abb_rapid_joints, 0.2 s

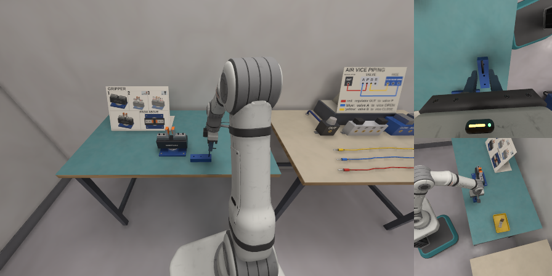R joints 9 23 110 7 47 -87, 543 -54 106, 1 8 -100, -96 28 1, 26. Torso joints 490. Base. Head -17 41. Camera 4 126 669, 72 -21 -66, -29 -96 0
MoveAbsJ [8.6,22.8,110.4,6.7,46.9,-87.2], vmax, fine, tool0;
g_MoveTo 26.3;
Set_torso [489.8];
Set_base [0.0,0.0,0.0];
Set_head [-16.6,41.4];

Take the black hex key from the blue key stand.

MoveAbsJ [8.4,24.8,111.3,7.1,43.9,-87.5], vmax, fine, tool0;
Set_base [0.1,0.0,0.0];
Set_head [-16.6,41.3];
